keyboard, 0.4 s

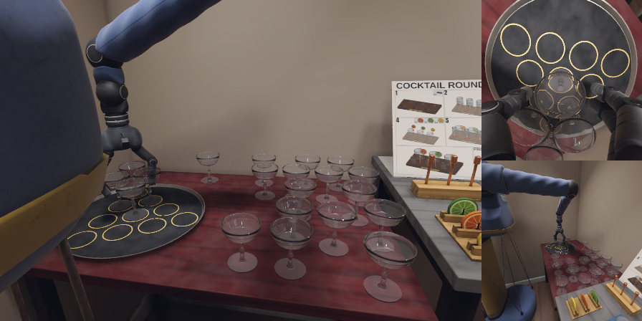R -340 334 762, 0 100 0, -89 0 -46, 103, tips 0 -64 177, 15 62 178, -15 62 178. Camera 446, -1 34 94, 100 3 0

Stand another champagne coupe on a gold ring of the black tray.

> d10 r51 w13 e1
